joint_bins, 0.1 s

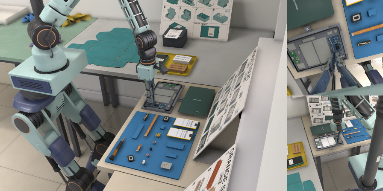R joints -50 45 -39 120 54 34 -28, 423 120 814, 0 1 -100, -2 -100 -1, 5. Torso joints 362. Base. Camera 889 -959 1642, -35 75 -57, 93 37 -8

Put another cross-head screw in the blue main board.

128 128 127 128 127 129 129 14 128 128 128 128
